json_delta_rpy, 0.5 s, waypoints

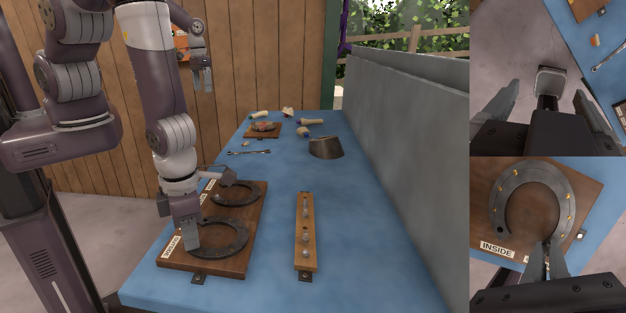R 178 -482 45, 0 2 -100, -23 -97 -2, 12. L 507 113 238, 0 0 -100, 0 -100 0, 94. Base. Camera 73 -873 390, 45 80 -40, 85 -52 -8

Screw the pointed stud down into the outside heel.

{"right": {"position": {"x": -1.0, "y": -1.7, "z": 0.0}, "rotation": {"roll": -0.5, "pitch": 0.6, "yaw": -13.9}, "grip": 0.27}, "left": {"position": {"x": 0.8, "y": -0.1, "z": 0.5}, "rotation": {"roll": -0.1, "pitch": -0.1, "yaw": 0.0}}, "base": {"forward": -0.2, "left": 0.1, "turn_left": 0.0}}
